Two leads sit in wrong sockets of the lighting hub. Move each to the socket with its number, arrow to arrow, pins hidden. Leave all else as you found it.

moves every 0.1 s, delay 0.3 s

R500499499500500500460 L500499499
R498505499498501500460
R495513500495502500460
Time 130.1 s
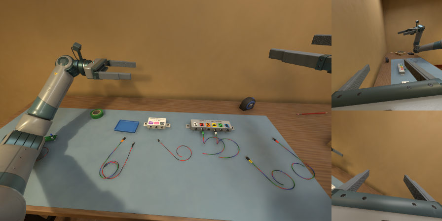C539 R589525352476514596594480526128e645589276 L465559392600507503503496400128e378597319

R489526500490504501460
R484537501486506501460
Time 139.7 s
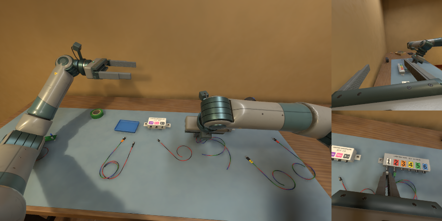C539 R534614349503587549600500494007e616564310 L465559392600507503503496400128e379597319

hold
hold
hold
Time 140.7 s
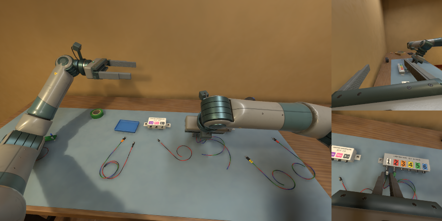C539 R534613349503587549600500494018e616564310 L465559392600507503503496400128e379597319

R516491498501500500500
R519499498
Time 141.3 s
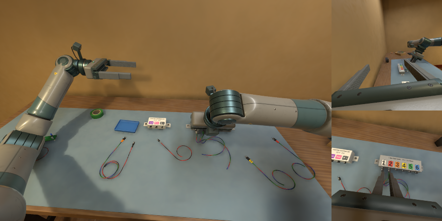C539 R540610349503587550600500494018e621562307 L465559392600507503503496400128e379597319

R501506499
hold
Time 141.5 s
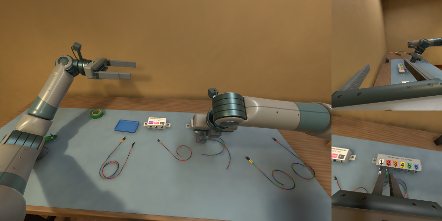C539 R540612349503587550600500494018e622563306 L465559392600507503503496400128e378597319

hold
hold
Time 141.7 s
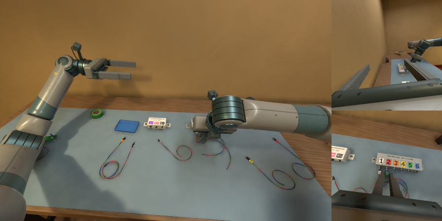C539 R541614349503587550600500494018e622565306 L465559392600507503503496400128e379597319

R500499499500500500482
hold
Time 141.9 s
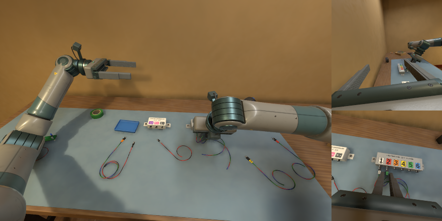C539 R541614349503587550600500494018e622565306 L465559392600507503503496400128e379597319

hold
hold
hold
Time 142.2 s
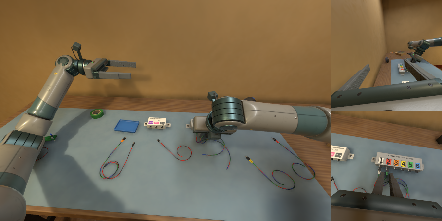C539 R541614349503587550600500494007e622565306 L465559392600507503503496400128e379597319

hold
R501499497e502498499
R500499494e503498499
R500499491
R500498488
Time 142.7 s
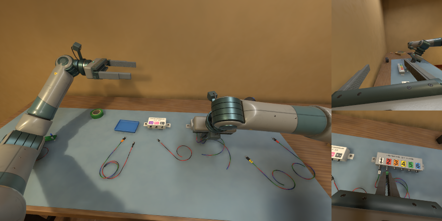C539 R541614349503587550600500494007e622565306 L465559392600507503503496400128e379596319

R501496487
R504494488
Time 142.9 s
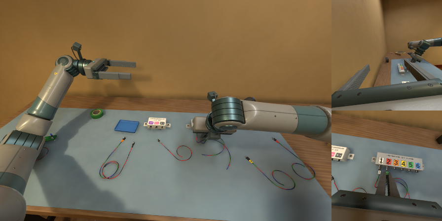C539 R541614349503586550600500494007e622564305 L465559392600507503503496400128e379597319

R513494492
R523496494
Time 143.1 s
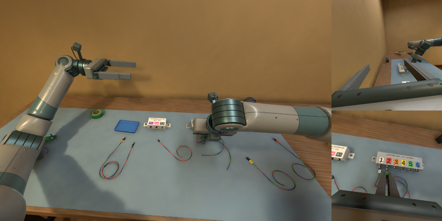C539 R540614347503586550600500494007e622564305 L465559392600507503503496400128e379597319

R534497495
R540498496
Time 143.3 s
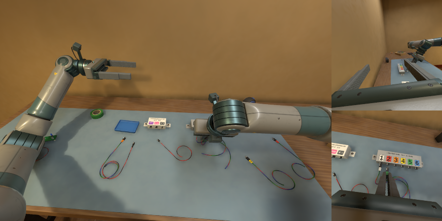C539 R541613346503586550600500494007e623564306 L465559392600507503503496400128e379597319

R540499496
R535501497e529498471
